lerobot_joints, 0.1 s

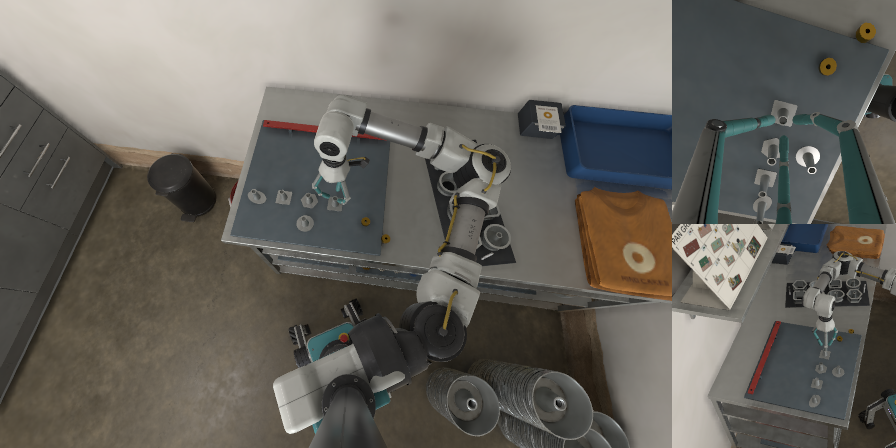R joints 100 51 -84 103 -86 99 99, 506 -185 83, 0 0 -100, -70 72 0, 31, tips 0 -22 199, 19 11 200, -19 11 200. Torso joints 274. Base. Camera 119 -29 912, 33 -14 -93, -38 -92 0
{"j1.pos": 99.7, "j2.pos": 50.8, "j3.pos": -83.7, "j4.pos": 103.1, "j5.pos": -85.8, "j6.pos": 98.8, "j7.pos": 98.5, "grip.pos": 18, "thumb_x.pos": 0.0, "thumb_y.pos": -22.2, "thumb_z.pos": 199.3, "index_x.pos": 19.0, "index_y.pos": 11.0, "index_z.pos": 199.6, "middle_x.pos": -19.2, "middle_y.pos": 11.0, "middle_z.pos": 200.0, "t1.pos": 273.6, "forward.pos": 0.0, "left.pos": 0.0, "turn_left.pos": 0.0}

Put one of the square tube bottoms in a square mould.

{"j1.pos": 99.2, "j2.pos": 51.0, "j3.pos": -83.9, "j4.pos": 103.4, "j5.pos": -86.3, "j6.pos": 98.2, "j7.pos": 98.5, "grip.pos": 18, "thumb_x.pos": 0.0, "thumb_y.pos": -22.1, "thumb_z.pos": 199.3, "index_x.pos": 19.2, "index_y.pos": 11.0, "index_z.pos": 199.5, "middle_x.pos": -19.4, "middle_y.pos": 10.9, "middle_z.pos": 199.9, "t1.pos": 273.6, "forward.pos": 0.0, "left.pos": -0.1, "turn_left.pos": 0.0}
